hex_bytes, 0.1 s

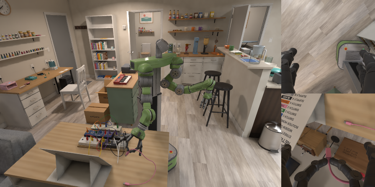R -99 747 746, -52 72 -45, 85 51 -17, 126, tips 18 -83 142, 18 82 143, -18 10 145, -18 -8 143. L 668 834 1430, 0 100 0, -81 0 -58, 126, tips 18 74 147, 18 -74 147, -18 -74 147, -18 74 147. Base. Camera 1775, -2 43 90, 100 4 0

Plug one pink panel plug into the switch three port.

77A7CE74F7947C695800D800800800800800800800800800800800800800800800800800800000800800800800800800800800800800800800800800800
